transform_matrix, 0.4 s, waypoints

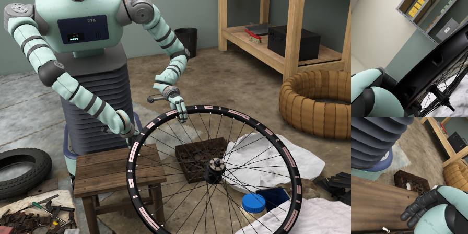R 397 123 338, 2 -2 -100, -73 68 -3, 18, tips 13 24 105, 18 54 106, 3 55 105. L 540 303 511, 58 13 -80, -78 -17 -60, 0, tips 13 -37 102, 18 -41 104, 5 -39 102. Camera 1664 35 1116, -87 19 -45, 24 97 -6
right matrix: -0.679 -0.734 0.017 0.397 -0.734 0.679 -0.021 0.123 0.003 -0.027 -1.000 0.338; gripper: 0.018; thumb: 0.013 0.024 0.105; index: 0.018 0.054 0.106; middle: 0.003 0.055 0.105
left matrix: 0.211 -0.783 0.585 0.540 -0.977 -0.168 0.129 0.303 -0.003 -0.599 -0.801 0.511; gripper: 0.000; thumb: 0.013 -0.037 0.102; index: 0.018 -0.041 0.104; middle: 0.005 -0.039 0.102

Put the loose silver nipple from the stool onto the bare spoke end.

right matrix: -0.670 -0.742 0.020 0.397 -0.742 0.670 -0.029 0.124 0.008 -0.035 -0.999 0.338
left matrix: 0.212 -0.783 0.584 0.542 -0.977 -0.169 0.128 0.303 -0.002 -0.598 -0.801 0.514; thumb: 0.017 -0.056 0.092; index: 0.016 -0.022 0.093; middle: 0.004 -0.035 0.100
